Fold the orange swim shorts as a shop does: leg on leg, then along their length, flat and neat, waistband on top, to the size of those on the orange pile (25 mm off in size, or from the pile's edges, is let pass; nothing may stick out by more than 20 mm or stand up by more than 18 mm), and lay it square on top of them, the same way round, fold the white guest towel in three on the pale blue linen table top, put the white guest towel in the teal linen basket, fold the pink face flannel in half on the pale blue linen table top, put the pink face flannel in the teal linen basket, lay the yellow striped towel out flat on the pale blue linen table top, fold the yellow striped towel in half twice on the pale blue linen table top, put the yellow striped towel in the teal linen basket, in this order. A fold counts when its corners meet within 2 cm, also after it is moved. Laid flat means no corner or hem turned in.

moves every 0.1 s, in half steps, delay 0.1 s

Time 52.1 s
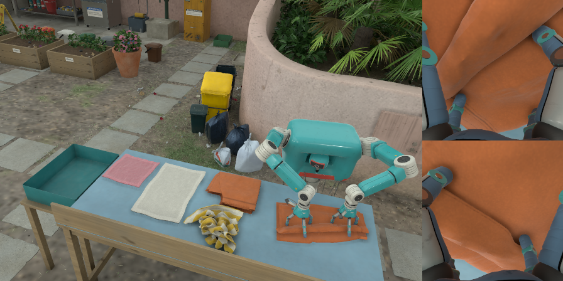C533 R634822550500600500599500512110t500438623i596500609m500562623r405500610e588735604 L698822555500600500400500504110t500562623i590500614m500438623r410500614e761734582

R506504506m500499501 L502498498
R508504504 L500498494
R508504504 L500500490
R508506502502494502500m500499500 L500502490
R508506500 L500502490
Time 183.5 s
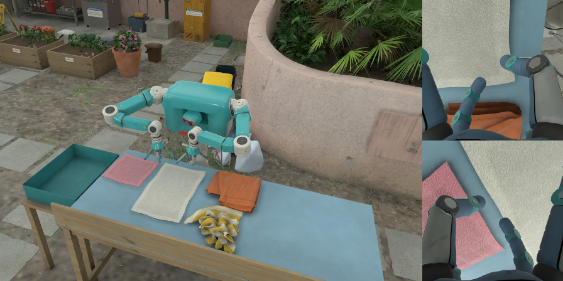C533 R438805658510598485500485401028t500480623i593500611m500521623r408500612e366743692 L490801651491599508464489593028t500521623i596500608m500479623r405500610e562744619

R529514535514524508500 L544526511492518494500
R529516533512522508500 L542526511494516494500
R527516531512520508500 L540524509494516494500
R523514527510518506500 L536522509494514496500
R521512523508516504500 L530520509496510496500
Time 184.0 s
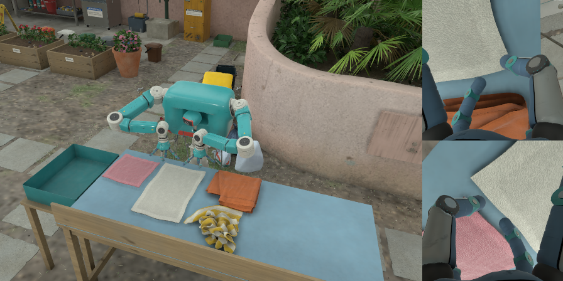C533 R444808666502600496480496402028t500480623i593500611m500521623r408500612e374750684 L500807653497600503479497598028t500521623i596500608m500479623r405500610e566745620

R519510519506512504500 L526516507496508496500
R514510516506508504500 L520514507496508496500
R510506510504506502500 L512508506
hold
hold
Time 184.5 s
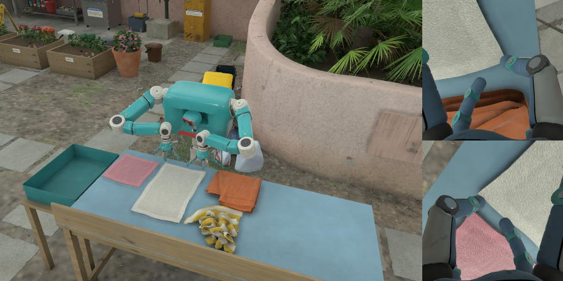C533 R446810670500600500471500404028t500480623i593500611m500521623r408500612e378754682 L505810654500600500485500599028t500521623i596500608m500479623r405500610e569746620

R504502504
hold
hold
R506502506 L504504504
R508502506
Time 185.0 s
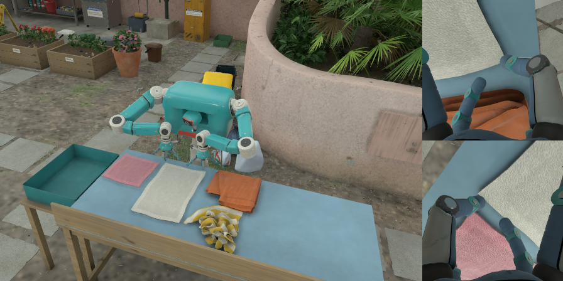C533 R446810670500600500471500404028t500480623i593500611m500521623r408500612e378754682 L505810654500600500485500599028t500521623i596500608m500479623r405500610e569746620

R508502506
hold
hold
R504506504 L502506506
R504510504 L504510506
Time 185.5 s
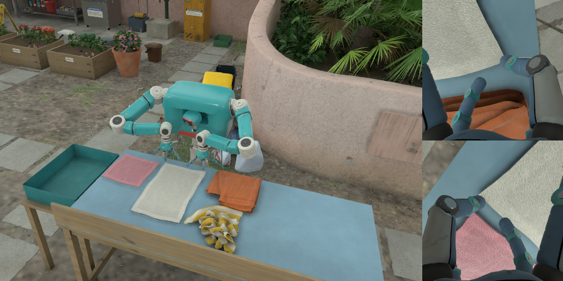C533 R447810670500600500471500404028t500480623i593500611m500521623r408500612e379754682 L505811654500600500485500599028t500521623i596500608m500479623r405500610e569746620

R502514504 L504514506
R502516504 L504518504
R502516504 L504520506
R502516504 L504520506
R502518504 L504520504
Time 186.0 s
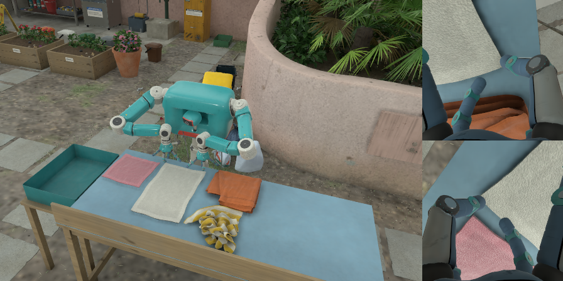C533 R446814670500600500471500404028t500480623i593500611m500521623r408500612e378756683 L505814655500600500485500599028t500521623i596500608m500479623r405500610e569749620

R504518504 L504520504
R504518504 L504518506
R504518504 L504518504
R504518504 L504520504
R504518504 L504520504
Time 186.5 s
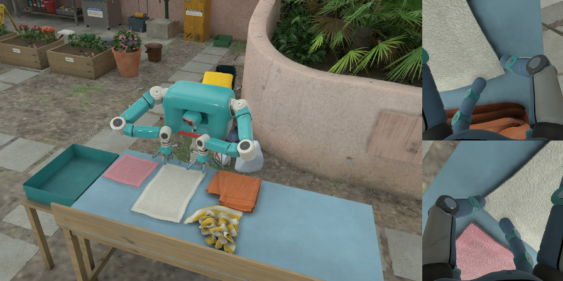C533 R446819670500600500471500404028t500480623i593500611m500521623r408500612e378759684 L506819655500600500485500599028t500521623i596500608m500479623r405500610e569752621

R504518504 L502518504
R504516504 L502518502
R504514502 L504516502
R506510502 L504512504
R504506504
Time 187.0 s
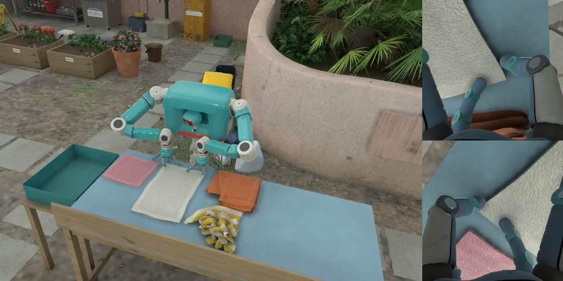C533 R446822670500600500471500404027t500480623i593500611m500520623r408500612e378761686 L506822655500600500485500599027t500521623i596500608m500480622r405500610e569754622

L504510506
hold
Lm500498502
hold
R504504504496500502500e490488504 L504510506498500500500
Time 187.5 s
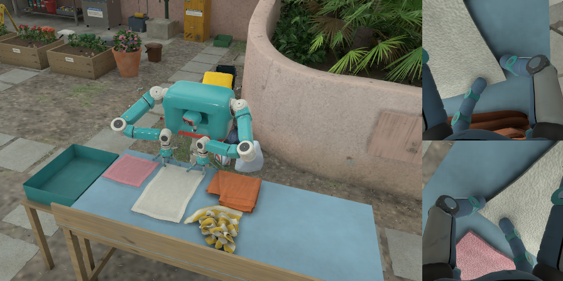C533 R446823670500600500472500404027t500480623i593500611m500520623r408500612e378761686 L506822655500600500485500599027t500521623i596500608m500480622r405500610e569754622

R504506504494500502500 L504510506494500498500
R506506504492500502500 L504510506492500498500m500497502
R506506504492500502500 L504512504492500498500m500497502
R504506504m500502501 Lm500498502
R504506504 Lm500498502
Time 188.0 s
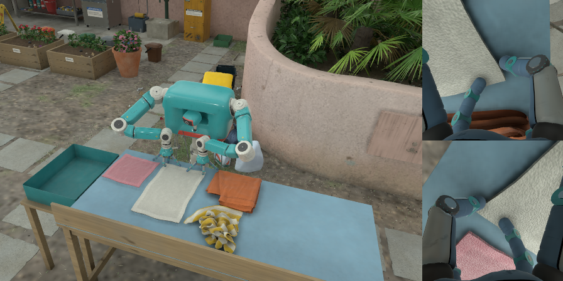C533 R446823670499600493471493404027t500480623i593500611m500520623r408500612e379761686 L505822655500600494484506599027t500519622i596500608m500479623r405500610e567754622

R504506504500500502500 Lt500502501
Rt500499501m500502501
Lt500502502
R504506502t500503501m500497501 Lt500498501m500503501
R504506500t500504500m500496500 L504512500t500497501m500505500
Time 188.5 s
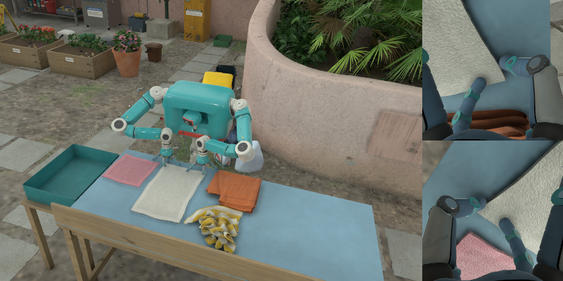C533 R446823670498600493471493404027t500481623i593500611m500521623r408500612e379762686 L505822655500600494484506599027t500520623i596500608m500479623r405500610e567754622

R502506498t500505500m500495500 L504512496t500496500m500506499
R502506496t500505500m500494500 L506514496t500495500m500501499
R502506496t500505500 L506512496t500496500
R502506498t500505500m500495500 L506512496t500496501
R502508498t500506500m500494500 L506512494498500498500t500496501
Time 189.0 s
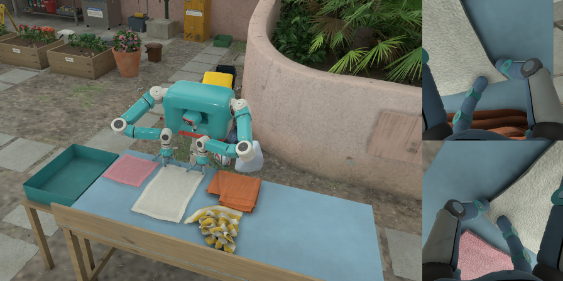C533 R445823669498600493471493404016t500486624i593500611m500515624r408500612e379761686 L506822654500600494485506599017t500514623i596500608m500483622r405500610e567754622

R502508496t500507499m500494499 L506512492t500496500m500498501
R502508494t500505498m500494498 L506512492t500496500
R502510494t500511494i501500499m500486493r498500498 L508512490t500496500
R500510496t500516491i498500501m500479488r501500501 L508512490t500496501
R502508498t500517490i496500503m500478487r503500503 Lt500496500
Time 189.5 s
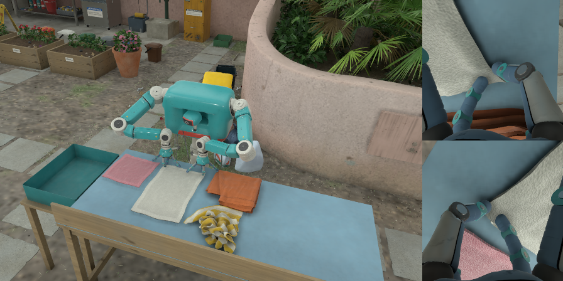C533 R445823668498600493471493404010t500489624i593500612m500512623r408500612e379761685 L506822653500600494485506599011t500508623i596500608m500483622r405500610e568754622

Ri496500503r504500503 Lt500496500
Rt500511493i497500502m500483490r504500503 Lt500495500
Rr504500503
Ri499500500 Lt500495500
Lt500497498m500504499r499500499
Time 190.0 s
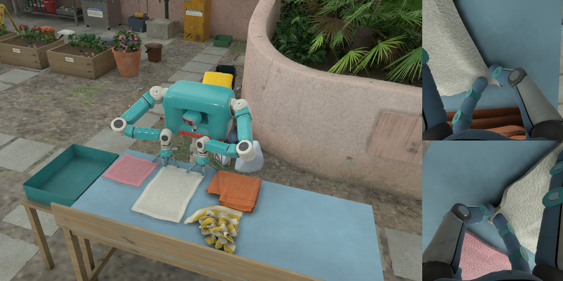C533 R445823668498600493471493404001t500493622i583500619m500508622r414500617e378761685 L506822653500600494485506599007t500502623i596500608m500482622r405500610e568753622

Lt500493495i498500502m500511496r501500501
Lt500488491i495500504m500518491r504500503
Lt500488492i494500505m500518491r506500505
L506508504i495500504m500516492r506500504
L506506504i495500504r505500504
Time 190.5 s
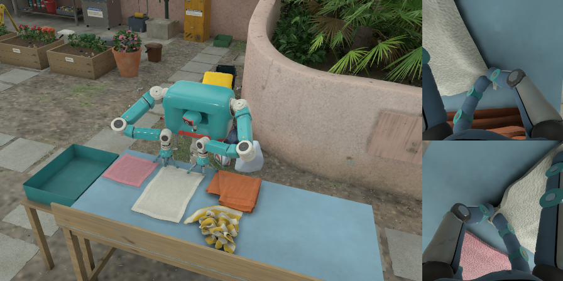C533 R445823667498600493471493404001t500493622i581500620m500508622r415500617e379761685 L506823652500600493485507599000t500499621i591500613m500486621r409500613e568753622

R502498502 L506502504i495500504r506500504
R502490504 L506494502i494500504r506500504
R502482504 L506484502i497500502r504500502
R504476504 L506478502i498500501r503500502
R504472504 L506472500i497500502r503500502
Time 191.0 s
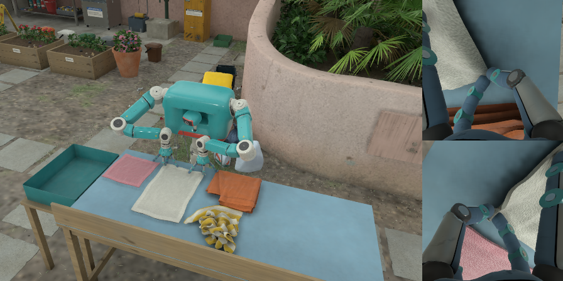C533 R445820667498600493471493404001t500493622i581500620m500508622r415500618e378760685 L506820652501600493485507599000t500499621i585500618m500487621r417500619e568752622

R504468504 L506468500r504500502
R502466504 L506464502500502500500i497500502r501500501
R502464504 L506464504500504500500i499500500r501500500
R504464506 L506466504500506500500
R504464506502498502500 L506466504500508500500r499500499
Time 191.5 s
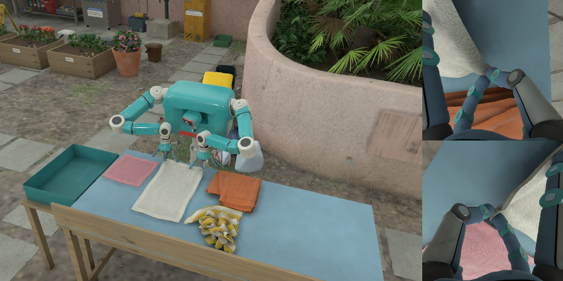C533 R445810667498600493471493405001t500493622i581500620m500508622r415500618e378755683 L506810651500600494487506599000t500499621i581500620m500487621r420500620e569746620

R504464506 L504464504500510498500i497500501r501500501
R504464506e482464503 L504464504500510498500i496500502r503500501
R504464506 L506464504500510500500i495500502r502500501
R506464506 L506464504500510500500i496500502
R506462506500500502500 L506464506498510500500r501500500
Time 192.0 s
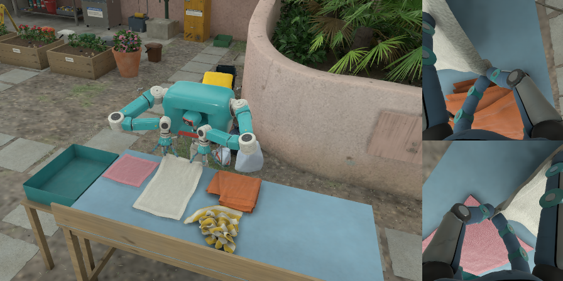C533 R445800668498600494472493404001t500493622i581500620m500508622r415500618e378748679 L507800651499600494496506600000t500499621i577500621m500487621r422500621e569739618

R504462508 L504464506498510500500
R506464508 L506464506500510498500
R506464508 L506464506500510498500r502500501
R506464508 L504464506500510500500
R506464508 L504464506500510500500
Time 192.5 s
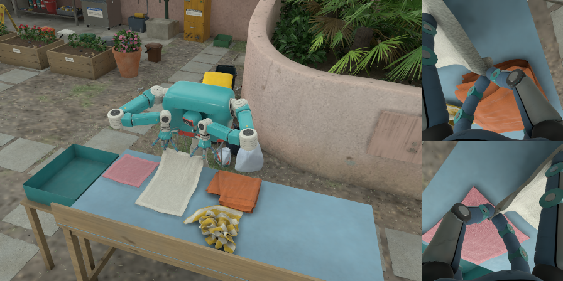C533 R445790668498600493472493404001t500493622i581500620m500508622r415500618e378741677 L507790652499600493505507600000t500499621i577500621m500487621r424500622e568731618

R506462508 L506464508500510500500
R506462508 L506464508500510500500
R508464508 L506464508500510498500
R508464508 L506464508500510498500
R506468508 L506470508500508500500
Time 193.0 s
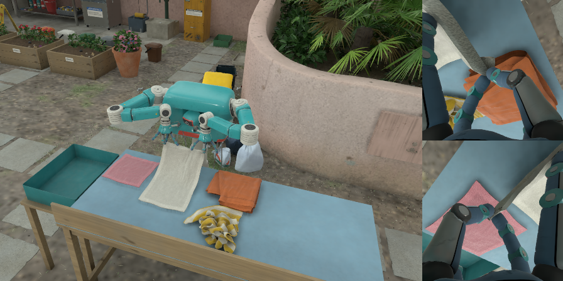C533 R446780669498600493472493404001t500493622i581500620m500508622r415500618e379733675 L507780653498600493514507599000t500499621i577500621m500487621r425500622e569723617

R506474508 L504474508500508500500
R506480508 L504480508
R508484506 L502486508500504500500t500491494
L502492506
Lt500501503i521500487m500499503r479500486
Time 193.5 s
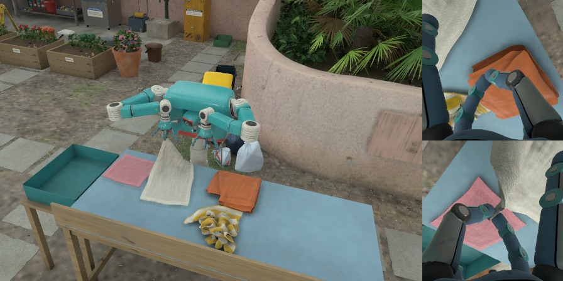C533 R445774670498600493472493404001t500493622i581500620m500508622r415500618e379728674 L508774653498600493519507598000t500497620i576500622m500489620r425500622e569718618

Lt500506503
Lt500505502m500501502
Lt500503500m500504500
Lm500505500r497500498
Lm500505500
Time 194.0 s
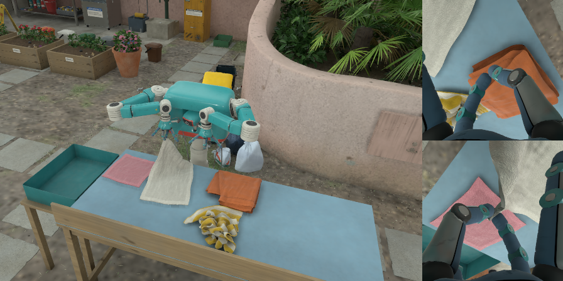C533 R446774670498600493472493404001t500493622i581500620m500508622r415500618e379727674 L508774653498600493519507598000t500502623i596500609m500489623r405500609e569718618

Lm500505500
R504500504 L504502502m500506500
Lt500495497i500500501m500507496
Lt500490494i496500504m500515491r503500503
Lt500496498i495500504m500506496r506500505
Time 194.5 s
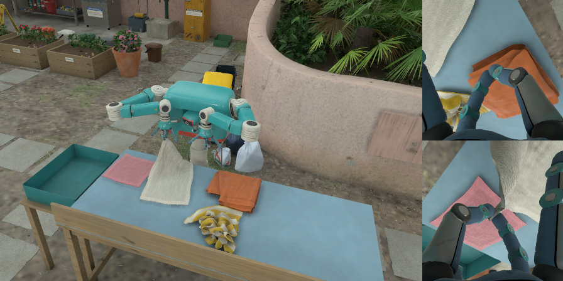C533 R445774670498600494472493404001t500493622i581500620m500508622r415500618e379727675 L508774653498600493519507598000t500503623i596500608m500494624r404500609e570718618

Lt500496498i495500504
Lt500497498m500505497
Lr503500502
Lr503500502
R508500504 Lm500505497r503500502
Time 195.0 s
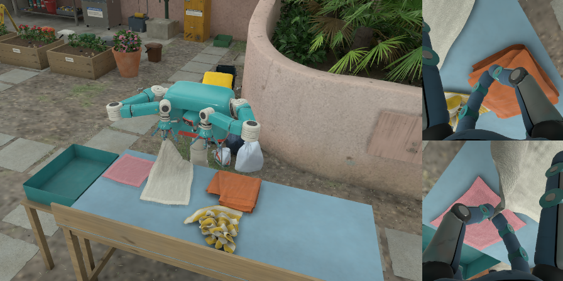C533 R445774670498600494472493404001t500493622i581500620m500508622r415500618e379727675 L508774653498600493519507598000t500503623i588500616m500493623r410500614e570718618

R508500502 Lt500497498r503500502 B499500500
R504500504 L504502502 B500500500
hold
hold
hold
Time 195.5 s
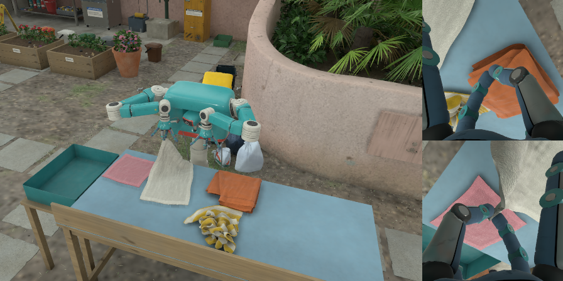C533 R444774670498600494471493404001t500493622i581500620m500508622r415500618e378727675 L508774653498600493519507598000t500503623i588500616m500493623r414500616e570718618

Lm500504497
hold
Lt500498498
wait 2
Lm500504498
R504500504 L504502502
hold
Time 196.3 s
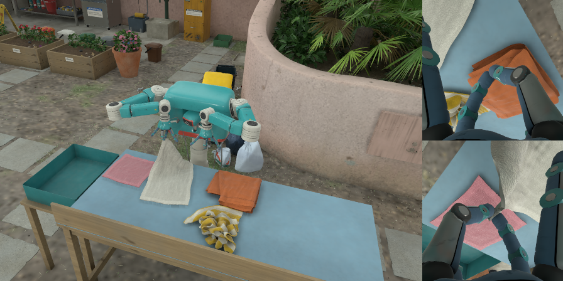C533 R445774670498600494472493404001t500493622i581500620m500508622r415500618e378727675 L508774653498600493519507598000t500504622i588500616m500493622r414500616e571718618

hold
hold
hold
L502504502502500506500t500499499m500503498
L504510500504502514500t500507501i506500495m500495500r497500498
L504516496507504520500t500518501m500484501r492500494
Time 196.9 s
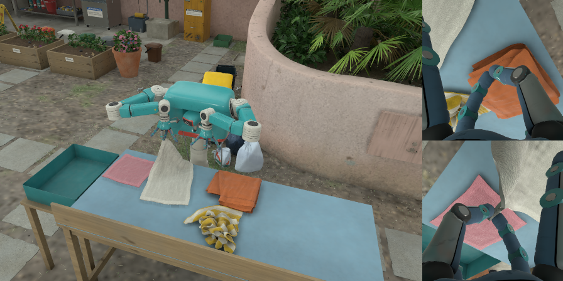C533 R444774670498600494472493404001t500493622i581500620m500508622r415500618e378727676 L508774652496600494519507598000t500504622i588500616m500493622r414500616e572719618

L504518492507504526500t500519500m500479501r491500493
L502520490509502528500t500517500i503500497r493500494
L502522490509502528500i504500497
L504522492509504528500m500496500
L506522496511506530500t500501500m500499500
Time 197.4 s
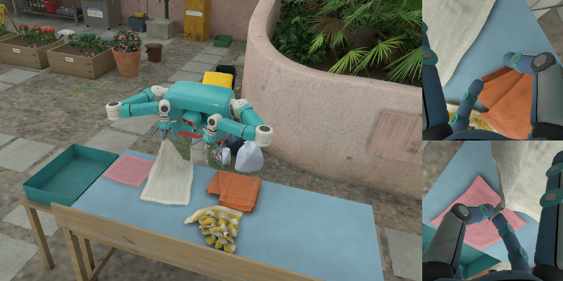C533 R444774670498600494472493404001t500493622i581500620m500508622r415500618e378727676 L508779649474596501520504598040t500526623i590500614m500474623r405500609e590728622

L506522500511506530500i503500497
L504520498509506528500t500499500i503500497m500501500
L504520496509506528500i503500497
L504522492509504530500i502500498
L504524486509502530500
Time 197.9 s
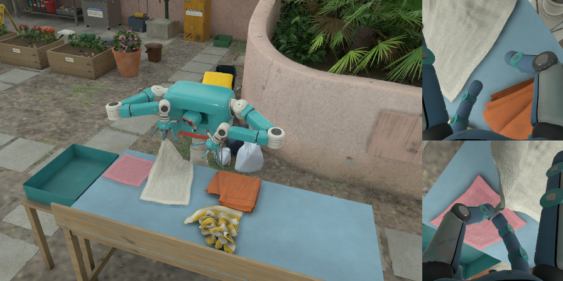C533 R444774670498600494472493404001t500493622i581500620m500508622r415500618e378727676 L507783647450586512525501597041t500527623i592500612m500473623r404500608e609736632

L502524486509502528500
L502520490507502522500i502500498e502524506
L502514494505500516500i502500498e492518496
L504508498502500508500
hold
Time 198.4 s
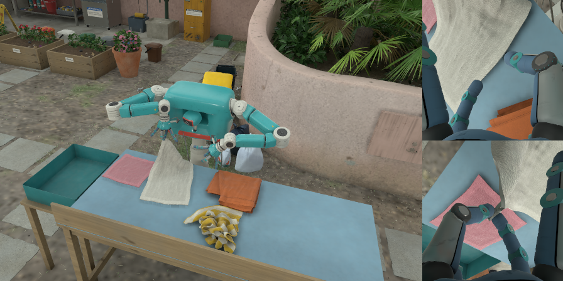C533 R444774670498600494471493404001t500493622i581500620m500508622r415500618e378727676 L507788644433572518526500597040t500527623i590500614m500473623r404500608e618741640

Li504500497
hold
hold
R506500502 Li503500497 B499500500
R506500500 Li503500497 B498500500
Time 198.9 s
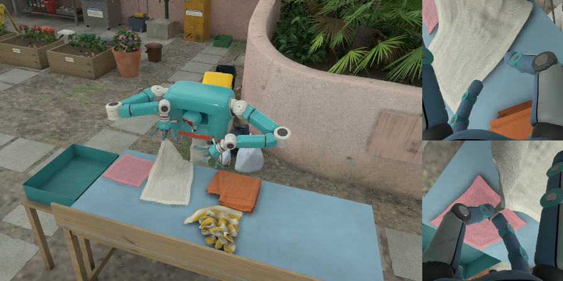C533 R444774670498600494472493404001t500493622i581500620m500508622r415500618e378727676 L507788643432571519526500596040t500527623i593500612m500473623r404500608e618741640

R506500498 Li503500497 B496500500
R506500496 Li502500498 B495500500
R504500492 B494500500
R502500488 B492500500
R502498486 Li502500498 B490500500
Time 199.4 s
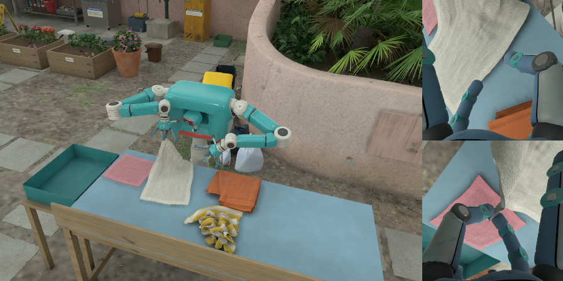C533 R444774670498600494472493404001t500493622i582500620m500508622r415500618e377728679 L508788645432571519526500596040t500527623i592500612m500473623r404500608e619741642

R503498484 Li502500498 B489500500
R501500482 B488500500
R499500478 B487500500
R499500478 B486500500
R501498478 Li504500497 B485500500
